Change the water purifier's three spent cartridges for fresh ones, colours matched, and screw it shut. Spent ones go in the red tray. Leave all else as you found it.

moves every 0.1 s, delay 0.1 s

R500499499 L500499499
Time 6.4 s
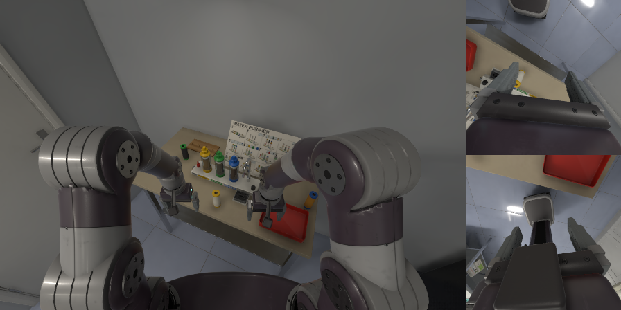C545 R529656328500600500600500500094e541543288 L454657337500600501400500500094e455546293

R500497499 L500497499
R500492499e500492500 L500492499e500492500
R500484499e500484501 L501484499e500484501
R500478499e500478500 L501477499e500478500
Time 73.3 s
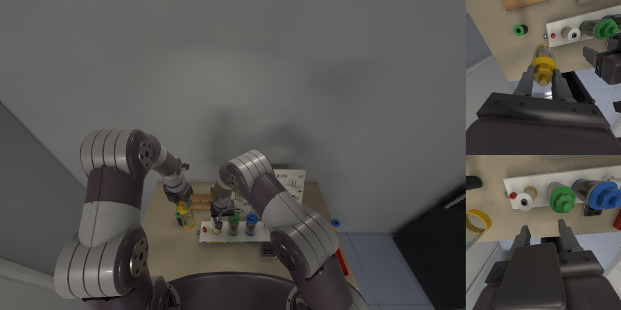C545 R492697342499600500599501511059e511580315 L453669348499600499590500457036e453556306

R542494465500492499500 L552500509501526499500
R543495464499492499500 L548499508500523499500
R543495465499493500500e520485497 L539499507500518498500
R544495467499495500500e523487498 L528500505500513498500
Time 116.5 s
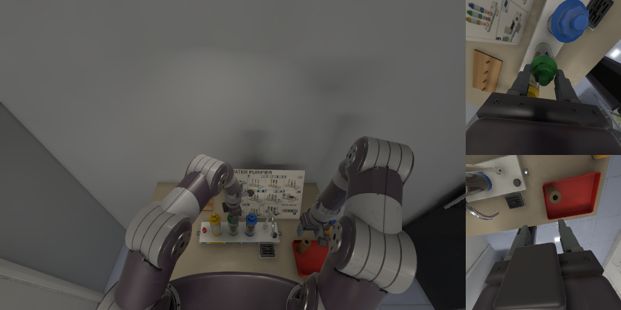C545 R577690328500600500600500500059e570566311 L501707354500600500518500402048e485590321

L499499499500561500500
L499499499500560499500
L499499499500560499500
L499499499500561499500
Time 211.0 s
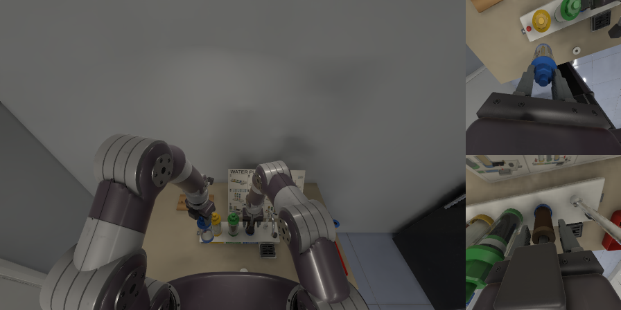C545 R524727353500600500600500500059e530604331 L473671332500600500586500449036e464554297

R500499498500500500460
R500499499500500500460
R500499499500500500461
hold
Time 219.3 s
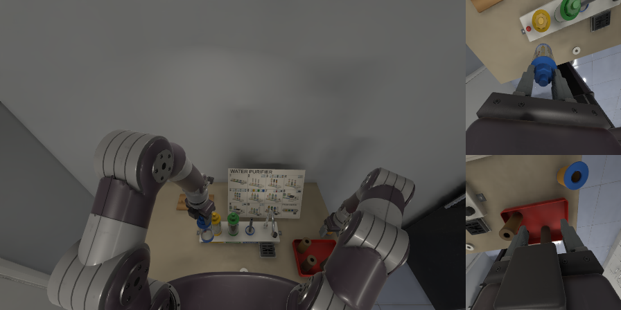C545 R616718341500600500600500500067e597597317 L472670333500600500586500448036e464552299

R534503533
R526501526
R518500518
R510500509
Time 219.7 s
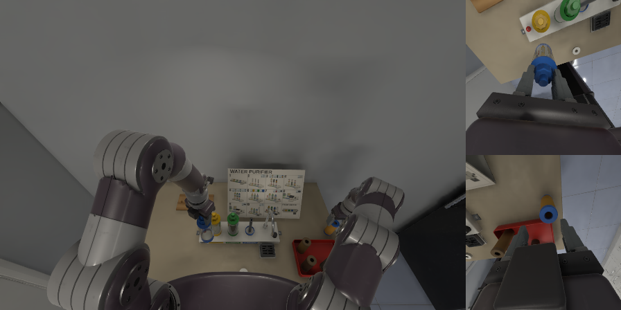C545 R629719354499600500600501500067e600608319 L472670332500600500586500448036e464552298

R504500503
hold
hold
hold
hold
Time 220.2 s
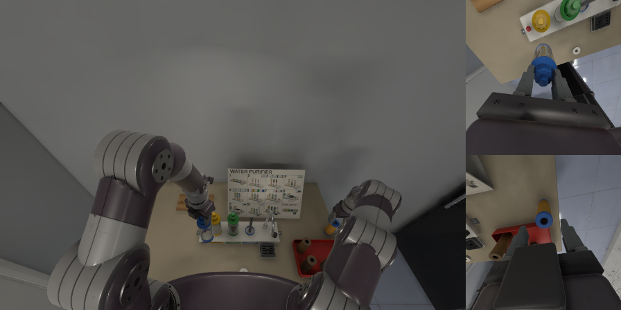C545 R631720356500600500600500500067e601612319 L472670332500600500586500448036e464552298

R499508500
R500518500
R500525500500499500500
R500526501
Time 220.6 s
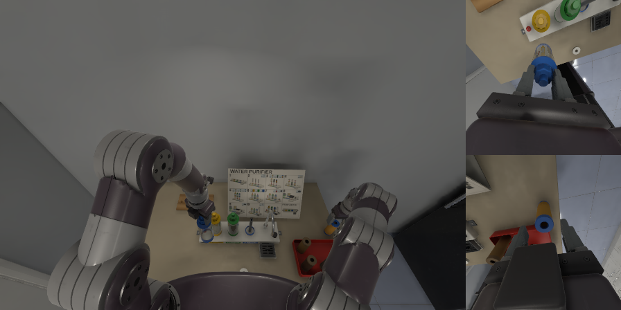C545 R632725356500600500600500500067e601616319 L472670332500600500586500449036e464552298

R500522501
R500516500
hold
R499501499
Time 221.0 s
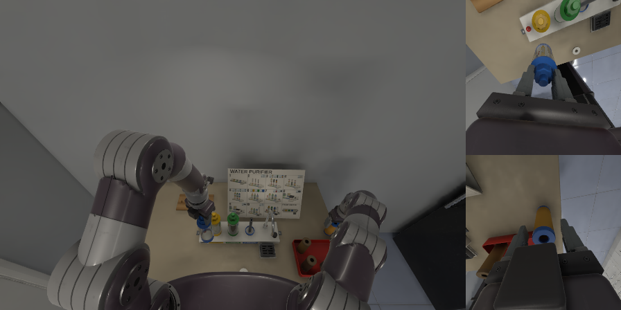C545 R632734356499600500600501501067e600627318 L472670332500600500586500448036e464552298

hold
hold
R499499499500500499460
R499499499500500500460
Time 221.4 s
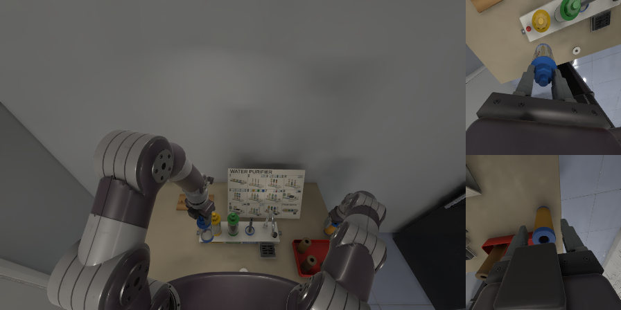C545 R632734357500600500600500500065e600628319 L472670332500600500586500449036e464552298

R499498499500500500460
R499498499500500500490
R499496499500500500490
R499488499500500500490
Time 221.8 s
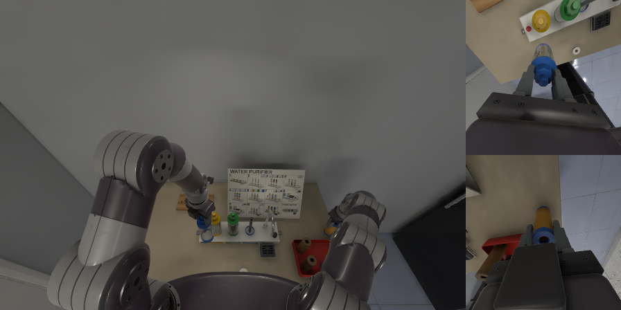C545 R632734357500600500600500501039e600628318 L472670332500600500586500448036e464552298

R499477499
R499465499
R499456499
R499451499
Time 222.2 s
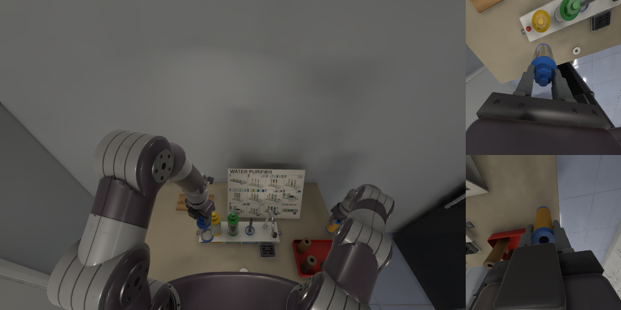C545 R632724357500600500600500501039e600619319 L472670332500600500586500448036e464552298

R499451499
R499452499
R499452499
R499452499
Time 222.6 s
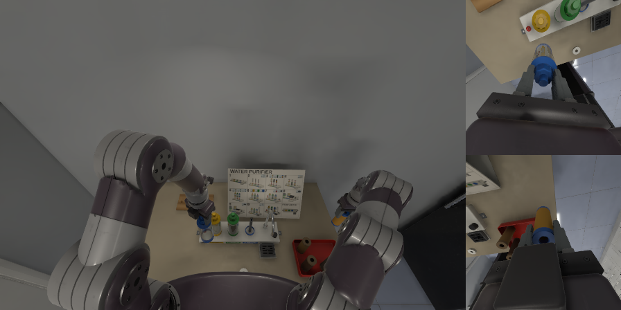C545 R632704357500600501600500501039e599600318 L472670332500600500586500449036e464552298

R499452499
R499451499
R498451499
R493451499500501500500
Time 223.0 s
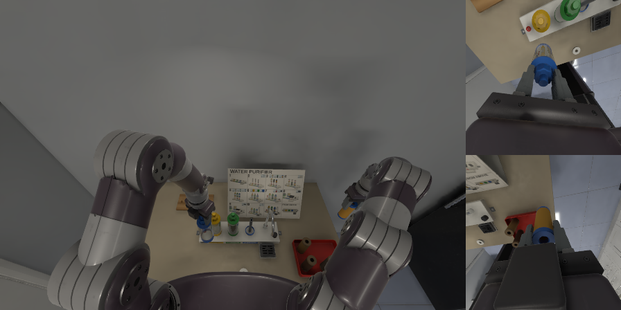C545 R632684357500600500600500501039e597586315 L472670332500600500586500448036e464552298

R485454499
R472462499499501500500
R461471500499502500500
R452482500
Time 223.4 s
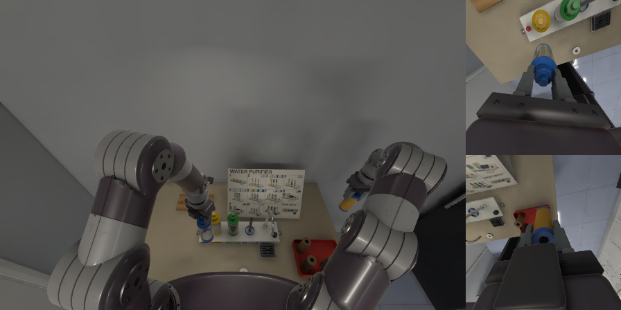C545 R623667357501600500600499499039e590572311 L472670333500600500586500448036e464552298

R447491500500501501500
R444497499
R443498500
R443499500
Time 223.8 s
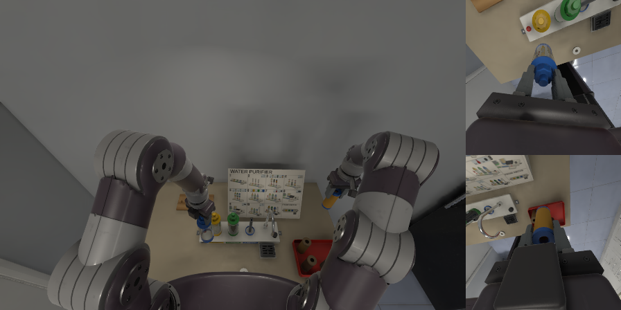C545 R602664356501600500600499497039e578562310 L472670332500600500586500449036e464552298

R443499500
R442499499500498501500
R442498499500497501500
R443499500500497501500
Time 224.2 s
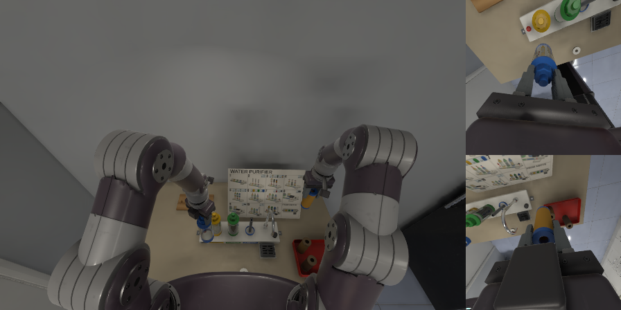C545 R578664356501600500600499499039e566558310 L472670332500600500586500448036e464552298

R442499500500497501500
R443499500500497501500
R443499500500497500500
R444499500500496501500
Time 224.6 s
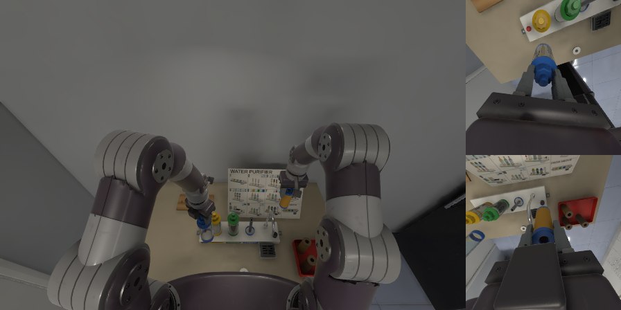C545 R554664357501600500600499503039e553556309 L473670332500600500586500448036e464552298

R445500499500496501500
R449502499
R455506499
R465515500500502501500
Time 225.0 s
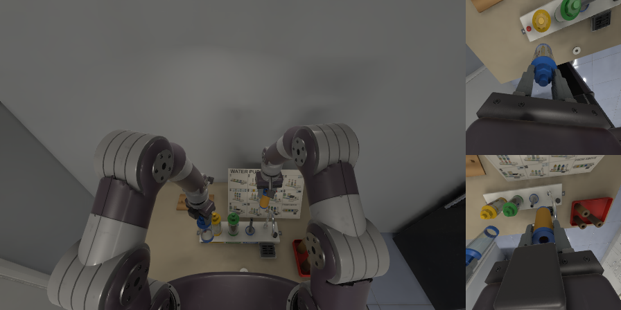C545 R532665356501600500600499507039e542556310 L473670332500600500586500448036e465552298

R475524500500504501500
R486523500500505501500
R494519499500504501500
R499510499
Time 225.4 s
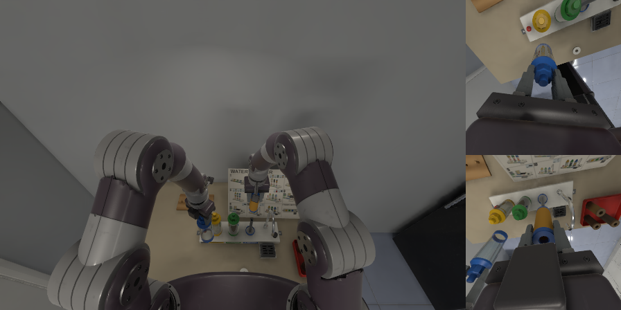C545 R523674356500600499600500501039e535562314 L473670332500600500586500448036e465552298

R500502498501501500500
hold
hold
hold
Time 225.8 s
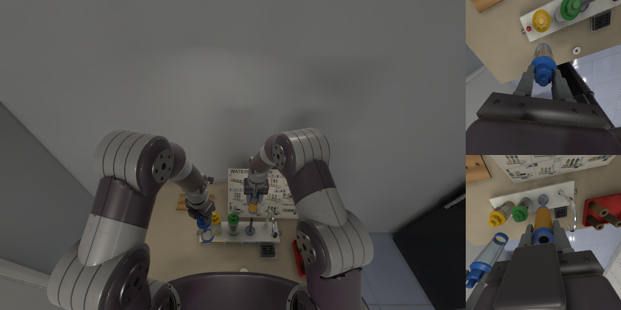C545 R523676356500600500600500500039e534564315 L473670332500600500586500449036e464552298

hold
hold
R501499499
hold
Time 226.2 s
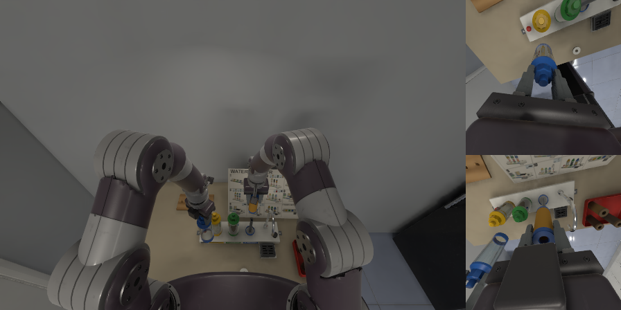C545 R523676356500600500600500500039e534564315 L473670332500600500586500448036e465552298

hold
hold
R500507495
R500515491
R500523490
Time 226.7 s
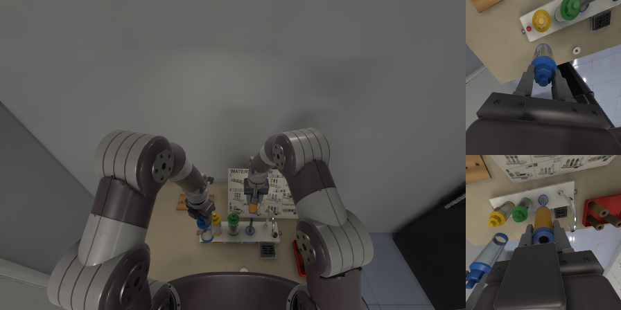C545 R523677356500600500600500500039e534564316 L473670332500600500586500448036e465552298

R500528491
R500527494
R501522497
R501514499
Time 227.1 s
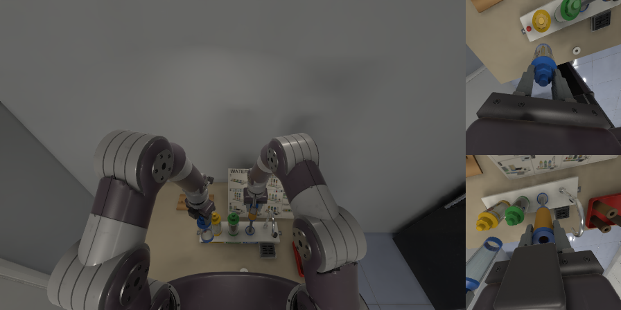C545 R523688353500600500600500500039e533571320 L473670332500600500586500448036e465552298

R500510498
R500507498
R500506499
R500504499
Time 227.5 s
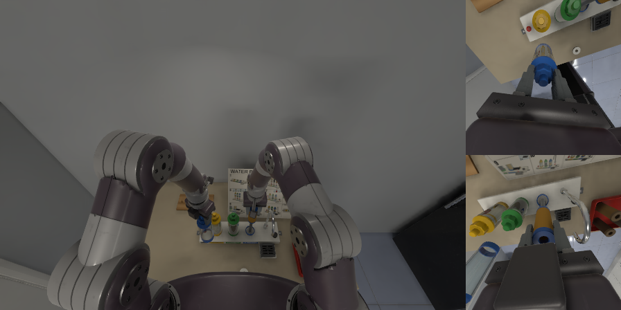C545 R523694353500600500600500500039e532575322 L473670332500600500586500449036e464552298

hold
hold
hold
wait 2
R500498499
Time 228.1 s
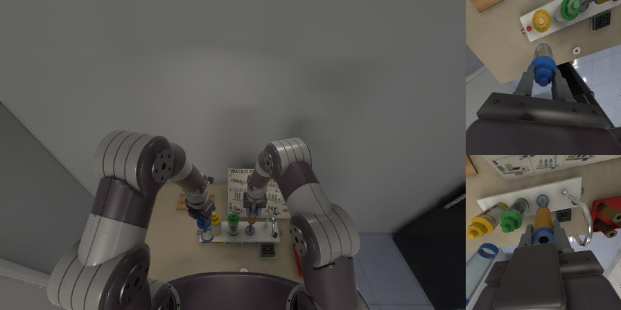C545 R523695353500600500600500500039e532576322 L473670332500600500586500448036e465552298

hold
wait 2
R500507498
R500517498
R501527498e497521515 Le500500500
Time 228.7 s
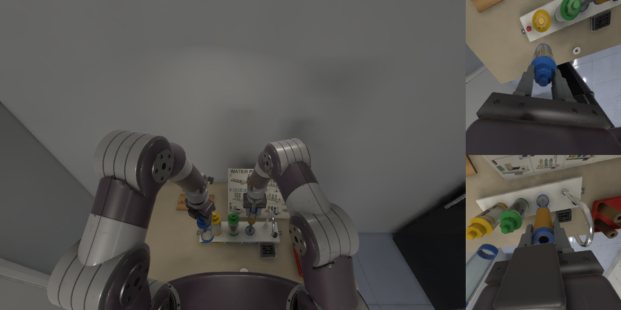C545 R523697353500600500600500500039e532577323 L473670332500600500586500449036e465552298

R501532499
R500535499
R500535498
R500533498
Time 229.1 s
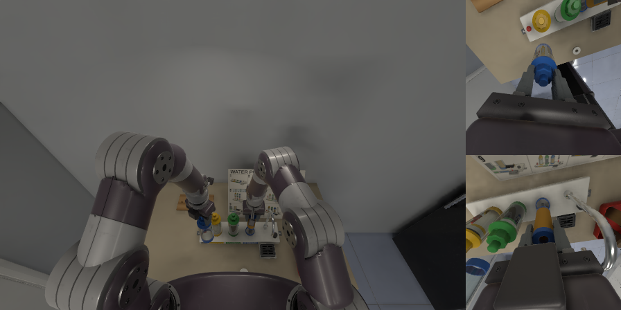C545 R523712353501600500600499500039e530588329 L473671332500600500586500448036e465553298

R500530498
R500523498
R500515499
R500511499
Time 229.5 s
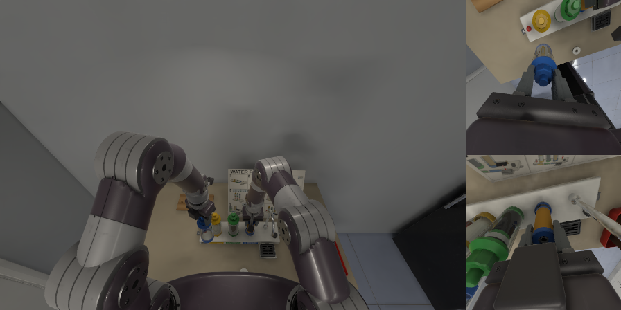C545 R523724353501600500600499500039e529600332 L473671332500600500586500448036e464553298

R501509498
hold
R500500499
R500499499
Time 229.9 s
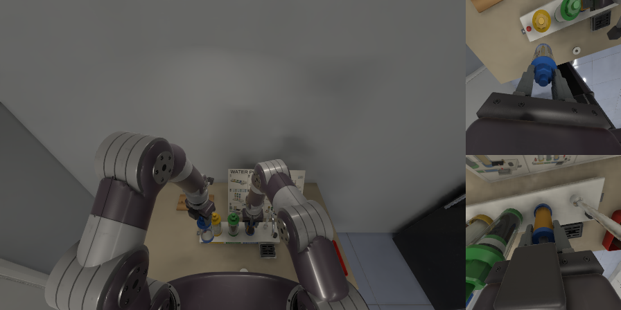C545 R524728353500600501600500500039e529604332 L473671332500600500586500448036e465553298

hold
R500499498500500500517
hold
hold
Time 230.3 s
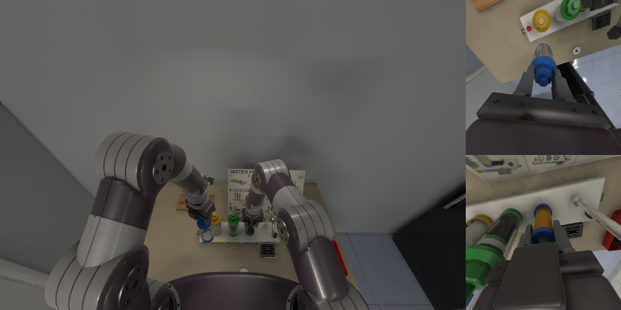C545 R524728353501600500600499500055e529604332 L473671332500600500586500448036e465553298

hold
R500498500
R500490500
R500480499
R500470498
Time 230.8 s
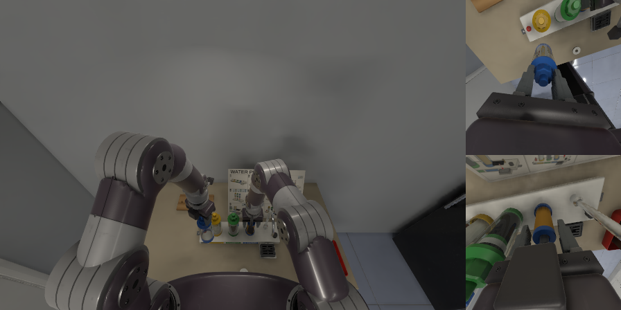C545 R523725353500600500600500500056e529600331 L473671332500600500586500448036e465553298

R500464498
R500465497
R499472494499500500508
R498486487499501500500
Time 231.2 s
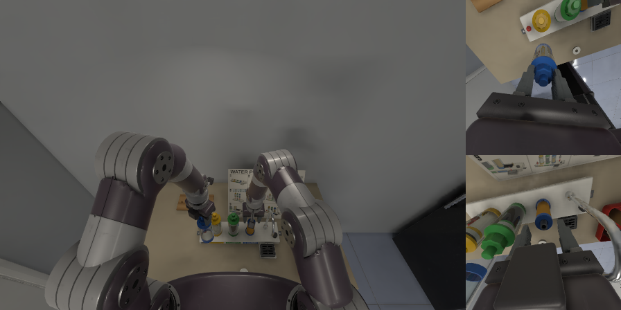C545 R523713352500600501600500500056e530590329 L473671332500600500586500448036e465553298

R496500479500502500500
R494513472500502500500
R494521468500502500500
R493526464500502500500
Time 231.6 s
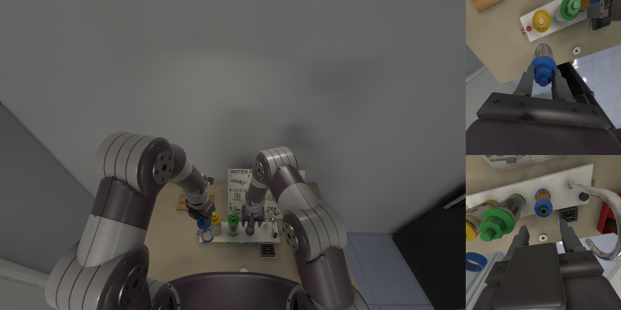C545 R522712345500600500600500498064e528587327 L473671332500600500586500449036e464553298

R492529460500502501500e481524502 Le500500499
R492530458500501500500
R493531457
R492530458500499500500
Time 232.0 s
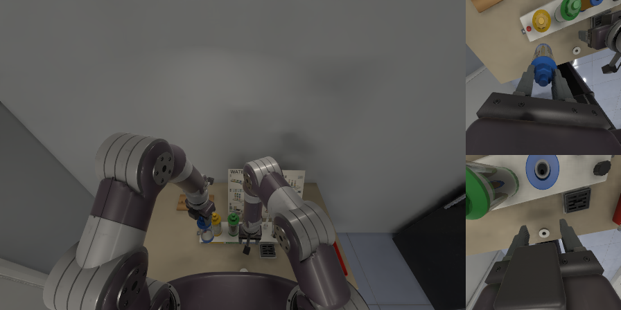C545 R519724329500600500600500495064e520598326 L473671333500600500586500448036e464554298

R492529459500498501500
R493527463500498501500
R494523468500497501500
R496516476
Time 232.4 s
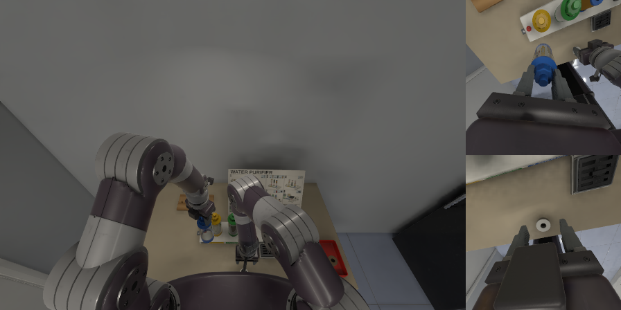C545 R516737312501600500600499497064e510612321 L473671333500600500586500448036e465554298

R498510485500498501500
R499505493
hold
hold
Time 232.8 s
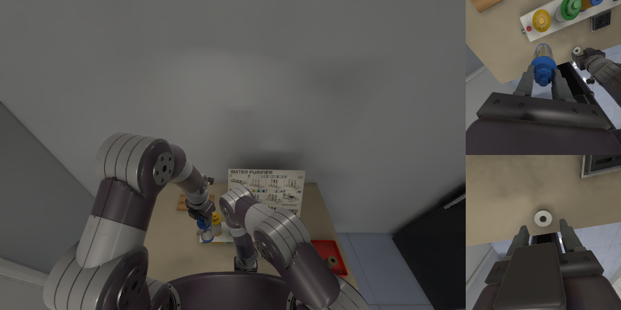C545 R514743305500600500600500500064e505618318 L473671333500600500586500448036e465554298

hold
R500507499
R500515499
R500519499
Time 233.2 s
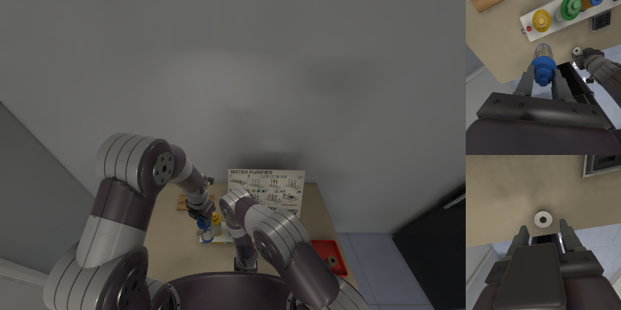C545 R514745305500600500600500500064e505619318 L473671333500600500586500449036e465554298

R501520499
R501518499
R501513499
hold
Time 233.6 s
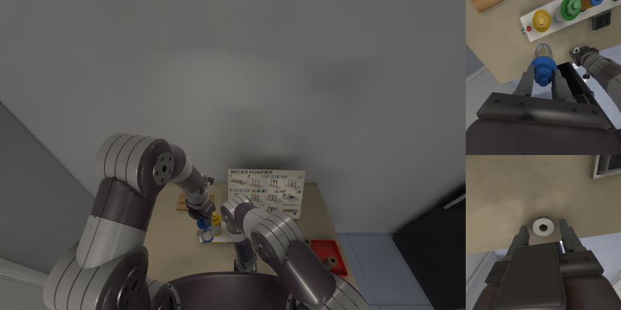C545 R514754305500600500600500500064e506629317 L473671333500600500586500448036e465554298

R501501499
hold
hold
R500499499500500500460
R500499499500500500460
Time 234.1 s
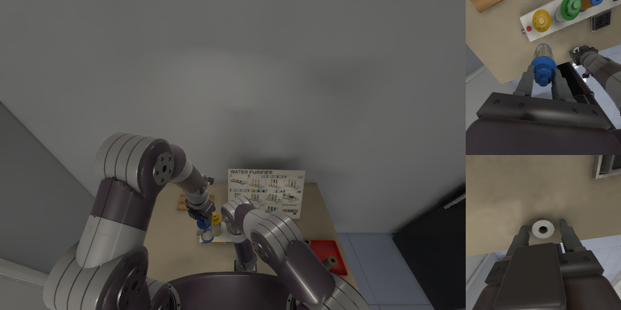C545 R514754305500600500600500500062e506629317 L473671333500600500586500449036e465554298

R500499499500500500460
R500499499500500500490
R500498499500500500490
R501490499501500500490
R501480500
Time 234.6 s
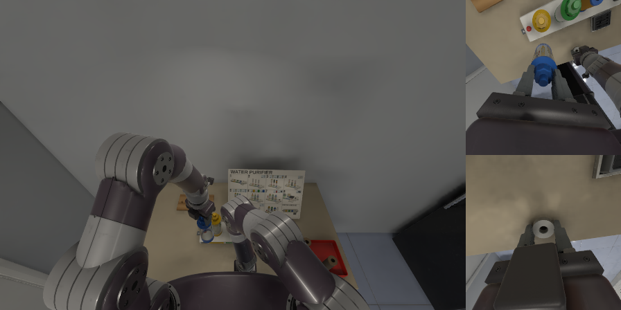C545 R514754305500600500600500500042e506629317 L473671333500600500586500448036e465554298

R501471503
R501466508499501500500
R503466517499502500500
R506467525500503499500
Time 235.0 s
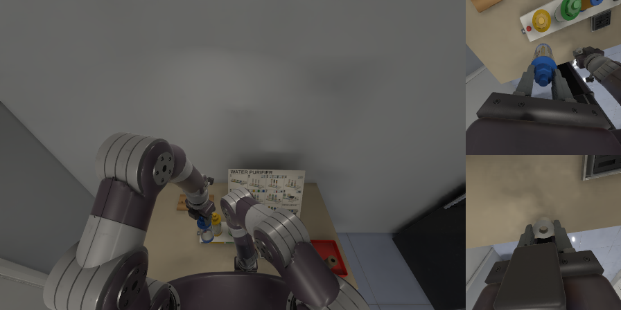C545 R515743307500600500600500500042e506618318 L473671333500600500586500448036e465554298

R507468532500503499500
R508467536500503500500
R508466538
R508465539
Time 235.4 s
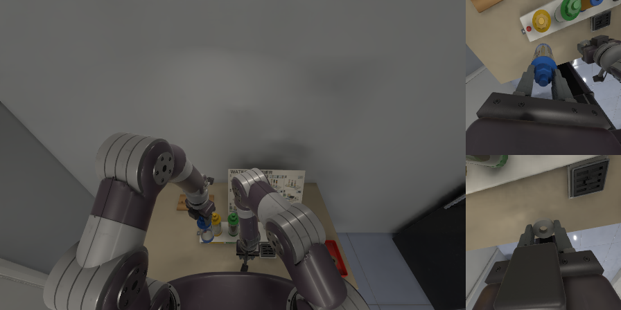C545 R517727321499600500600501495042e518599325 L473671333500600500586500449036e465554298

R507466539
R508466540500499499500
R508465540500498499500e519474498
R508466539500498500500e518479495 Le501501501
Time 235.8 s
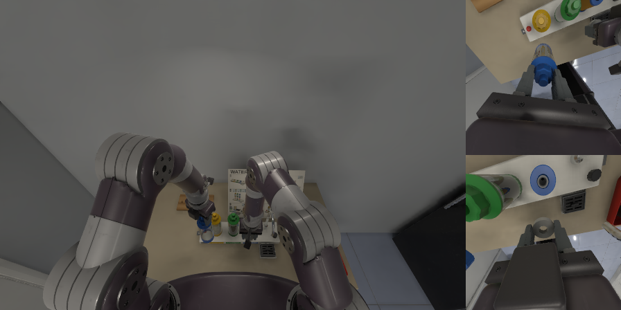C545 R520715336500600500600500496042e524589326 L473671333500600500586500449036e464554298

R508468535500498500500e515483496
R507472531500498500500e511486499
R505480523500498499500e507492500
R503487514e504495500
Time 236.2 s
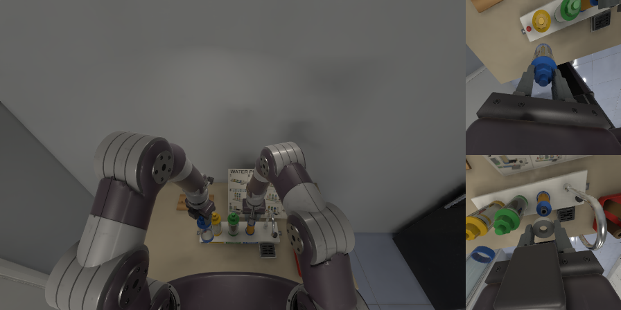C545 R523701351500600500600500499042e531580324 L473670333500600500586500449036e464553298

R501493506e502498500
R500497501501500500500e501500500
Re500501500
hold
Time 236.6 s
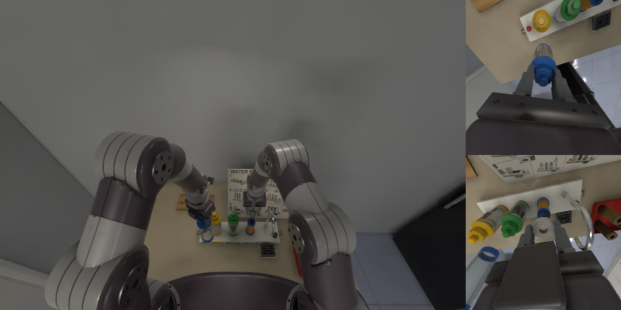C545 R523697355500600500600500500042e532578324 L473670332500600500586500449036e464553298

R501501498
R501509496
R500518493
R499526493
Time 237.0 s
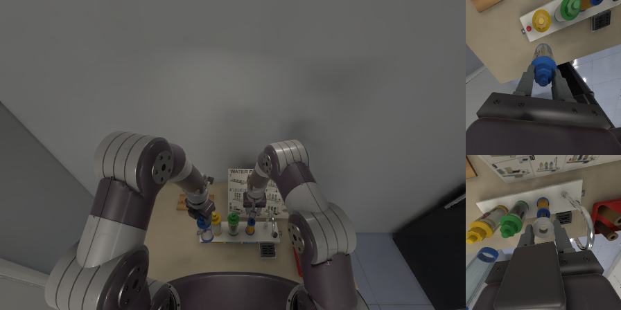C545 R524699355500600500600500500042e532580325 L473670332500600500586500448036e464553298

R500529496
R500524497
R500516498
R500510499
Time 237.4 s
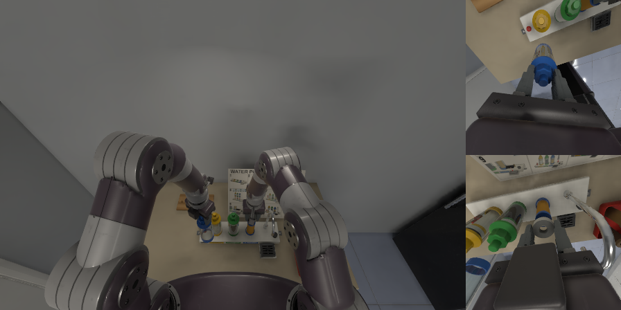C545 R524710353501600500600499500042e531589328 L473670332500600500586500448036e465553298

R500508498
R500504498
hold
hold
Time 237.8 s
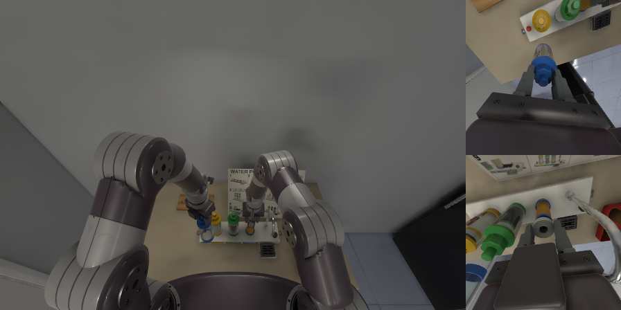C545 R523714353500600500600500500042e530592329 L473670332500600500586500449036e464553298

R501502499
R501506499
R500507499
R500505500
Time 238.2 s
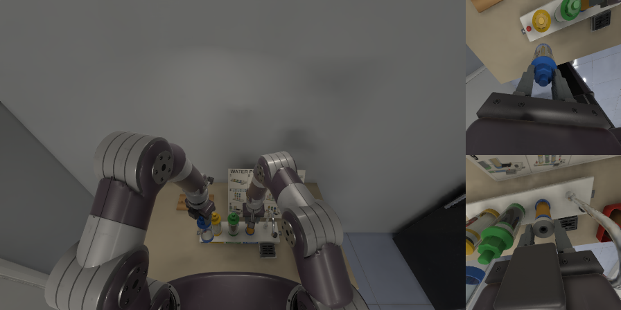C545 R524716353501600500600499500042e530593329 L473670332500600500586500449036e464553298

R500503499
hold
hold
R500500499500499500517
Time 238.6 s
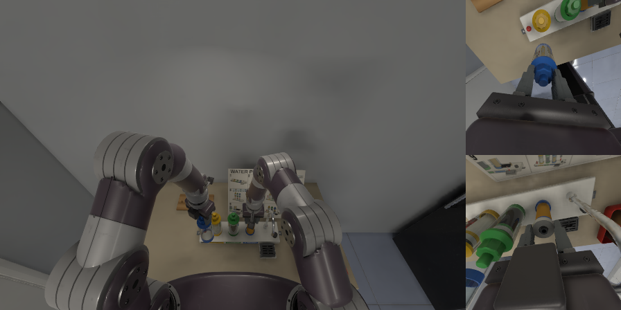C545 R523717353500600500600500500042e530595330 L473670333500600500586500449036e464553298

hold
R501500499500500500500
hold
R500493498
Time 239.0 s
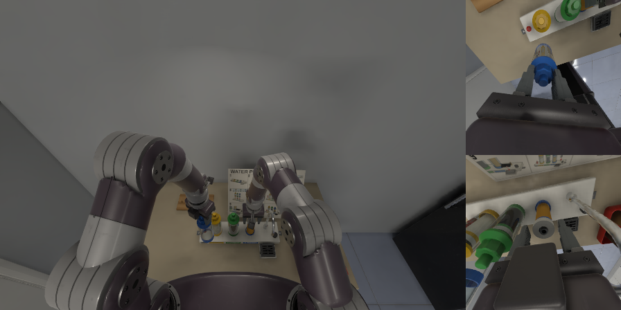C545 R524717353500600500600500500059e530595330 L473670332500600500586500449036e464553298

R500483499
R500472499
R500462500
R502456498
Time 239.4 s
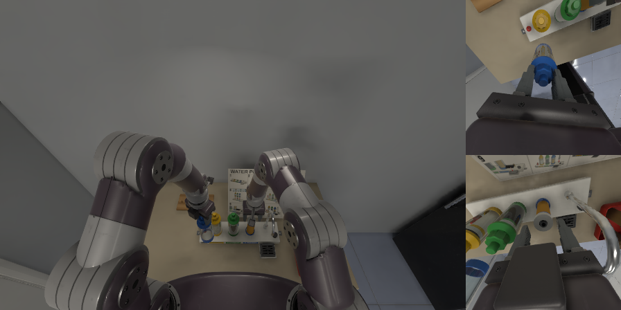C545 R524709353500600500600500500059e531589328 L473670332500600500586500448036e464553298

R505454497
R512456494500499500500 L506499498500503500500
R523461488 L515499498500507500500
R533471483499498500500 L527499497500513500500
